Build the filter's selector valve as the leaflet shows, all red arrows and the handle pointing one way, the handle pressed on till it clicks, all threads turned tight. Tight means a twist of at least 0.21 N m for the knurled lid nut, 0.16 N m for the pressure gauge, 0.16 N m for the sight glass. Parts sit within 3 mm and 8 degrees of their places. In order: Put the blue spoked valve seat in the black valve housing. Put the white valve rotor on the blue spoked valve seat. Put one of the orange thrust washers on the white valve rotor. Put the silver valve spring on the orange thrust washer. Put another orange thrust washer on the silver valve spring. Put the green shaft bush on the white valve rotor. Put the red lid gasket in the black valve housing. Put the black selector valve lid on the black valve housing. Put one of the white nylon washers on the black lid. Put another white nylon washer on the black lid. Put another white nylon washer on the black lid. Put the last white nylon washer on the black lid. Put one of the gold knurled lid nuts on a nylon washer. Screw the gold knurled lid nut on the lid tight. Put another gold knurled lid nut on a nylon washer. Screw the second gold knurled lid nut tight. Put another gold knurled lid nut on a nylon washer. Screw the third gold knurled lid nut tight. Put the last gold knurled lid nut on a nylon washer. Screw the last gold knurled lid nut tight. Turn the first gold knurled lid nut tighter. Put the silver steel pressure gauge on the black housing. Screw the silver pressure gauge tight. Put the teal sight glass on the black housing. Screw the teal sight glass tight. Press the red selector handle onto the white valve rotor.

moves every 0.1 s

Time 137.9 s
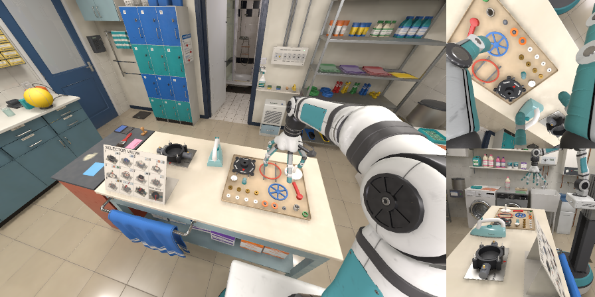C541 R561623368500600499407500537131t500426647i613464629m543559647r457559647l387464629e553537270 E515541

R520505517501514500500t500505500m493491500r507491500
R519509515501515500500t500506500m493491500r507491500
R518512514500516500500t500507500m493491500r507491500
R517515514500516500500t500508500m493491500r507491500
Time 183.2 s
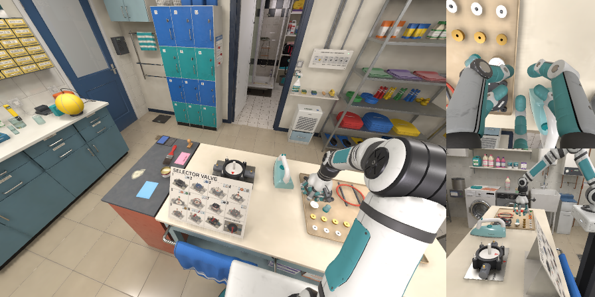C541 R613676358501600501455500589042t500471647i528491647m517524647r483524647l472491647e573549289 E515541

R547504468
R546504468500502500500
R546504467499502499500
R546504467499503499500
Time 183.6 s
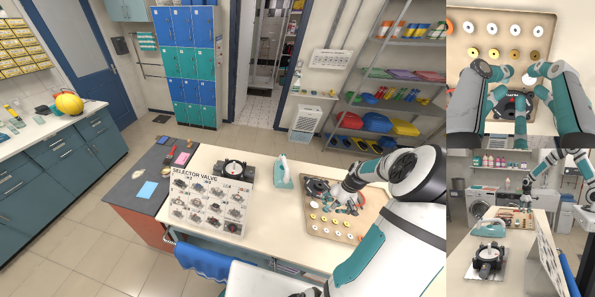C541 R633678345500600500458500591042t500471647i528491647m517524647r483524647l472491647e582550285 E515541

R546505467
R546507468500502500500
R546510468500503500500
R545513469
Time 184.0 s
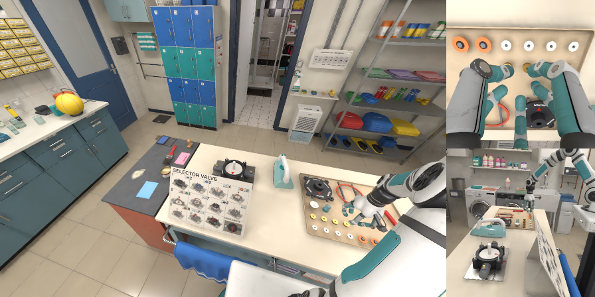C541 R653682332499600500462499592042t500471647i528491647m517524647r483524647l472491647e592553282 E515541

R542518469499502500500
R539524472
R532532477
R523536483500501499500
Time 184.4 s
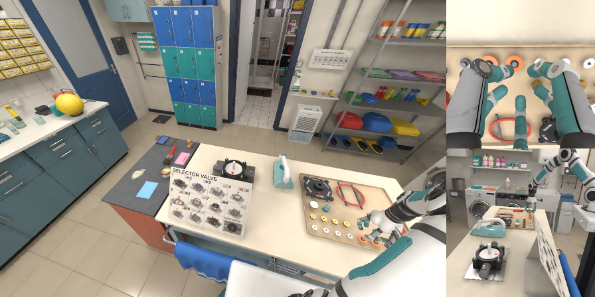C541 R668695321499600500463500593042t500471647i528491647m517524647r483524647l472491647e604562281 E515541

R512533490
R503525496
R499513499
hold
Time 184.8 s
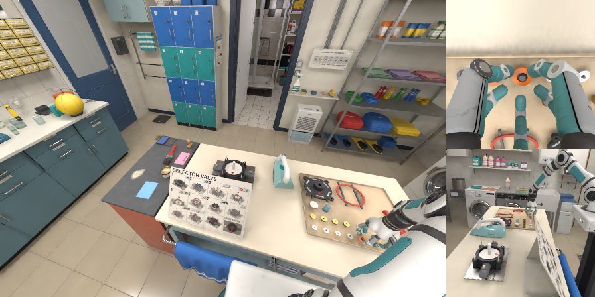C541 R671704320499600500464500593042t500471647i528491647m517524647r483524647l472491647e610568282 E515541

hold
hold
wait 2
R498499500
R497499500
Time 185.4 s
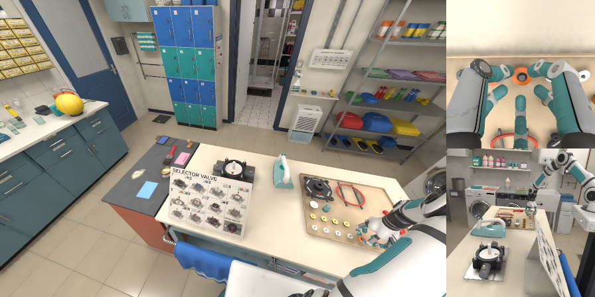C541 R670704320500600500464500593042t500471647i528491647m517524647r483524647l472491647e610568282 E515541

hold
hold
hold
R499505501
R498511502
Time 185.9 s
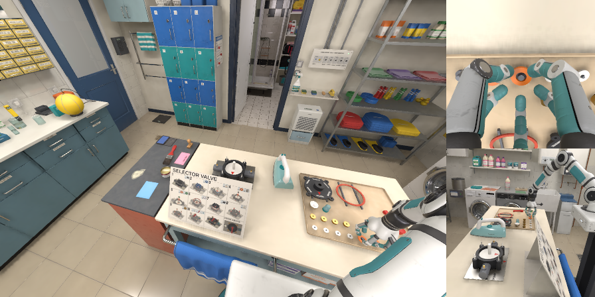C541 R670704320500600500464500593042t500471647i528491647m517524647r483524647l472491647e610569283 E515541

R498517502
R499517501
R499512500
R499503499
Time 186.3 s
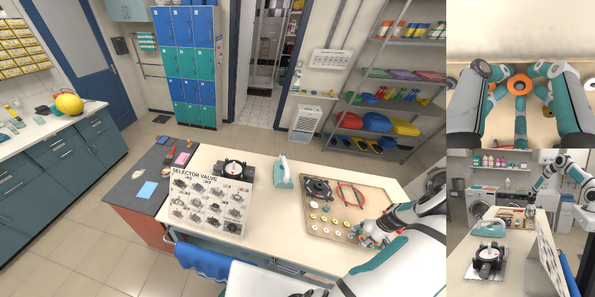C541 R670711321499600499464500593042t500471647i528491647m517524647r483524647l472491647e612573285 E515541

hold
hold
Rt500502500i498501500m498498500r501498500l502501500
Rt500505500i495501500m496495500r503496500l506502500
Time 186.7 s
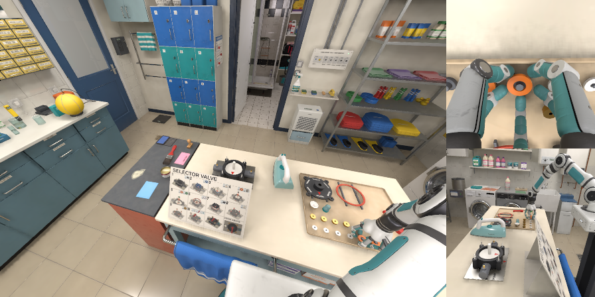C541 R670711321500600500464500593041t500472647i527491647m517523647r483523647l473491647e612573285 E515541

Rt500505500r503496500
Rt500505500i495502500m496495500r503496500l506502500
Ri495502500m496495500r501499500l506502500
Rt500503499i496501498m497496498r503496498l505501498
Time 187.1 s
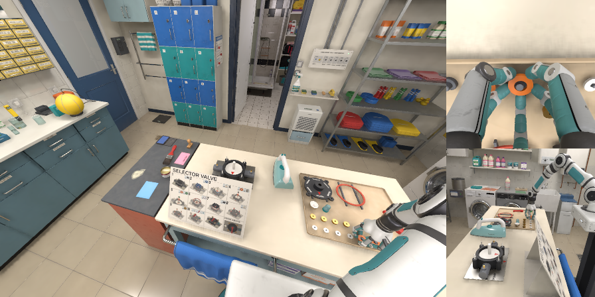C541 R670711321500600500464500593034t500475647i524492647m514520648r485521647l477493648e612573285 E515541

Rt500507496i491503495m494491494r506491495l510503494
Rt500511495i486505492m491487491r510487492l516505491
Rt500511494i485505492m490486491r510486492l516505491
Rm491487492r510487492
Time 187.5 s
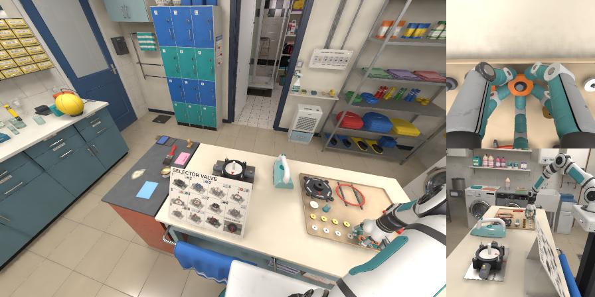C541 R670711321500600500464500593031t500477646i522492646m514519647r486519646l478493647e612573285 E515541

Rt500510495i486506493
hold
Rm490487492
R499498499
R499491499
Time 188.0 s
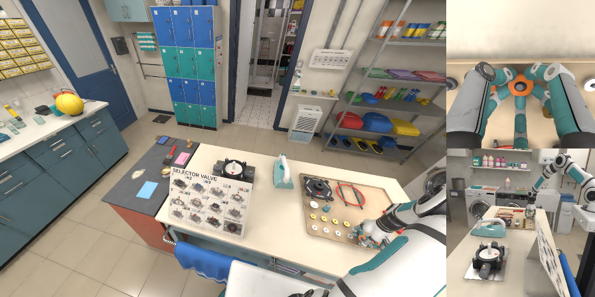C541 R670711321499600500464500593031t500477646i522492646m514519647r486519646l478494647e612573285 E515541

R499482500
R497471501
R494463503i487507493r510488493l516503492
R488458507
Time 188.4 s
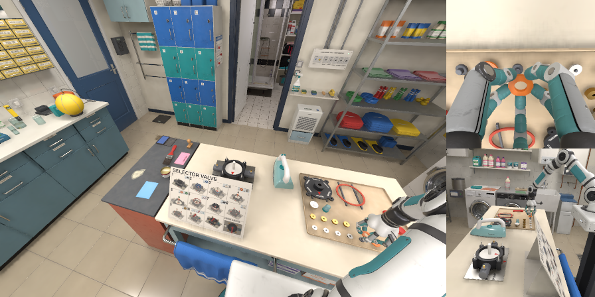C541 R668698322500600500464500593031t500477646i522492646m514519647r486519646l478493647e607566282 E515541

R480457512
R472460518
R465465523
R460473526
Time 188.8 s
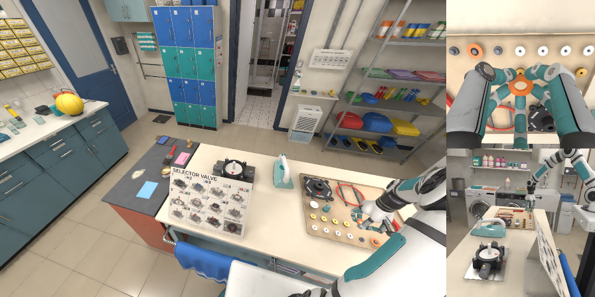C541 R656682330500600500464500593031t500477646i523492646m513519647r486519646l478493647e596555281 E515541

R458479527
R457484528
R456487529
R455489530500501501500
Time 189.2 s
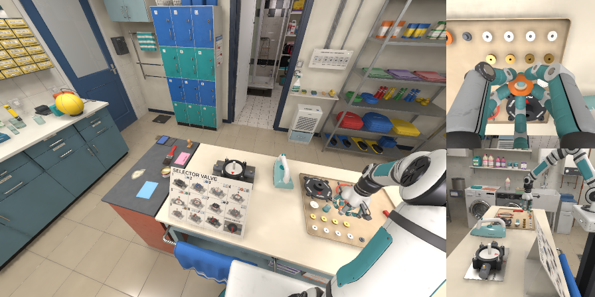C541 R639676341500600499464501593031t500477646i523492646m513519647r486519646l478493647e585550283 E515541

R454491530
R454493530
R455493530
R455493530
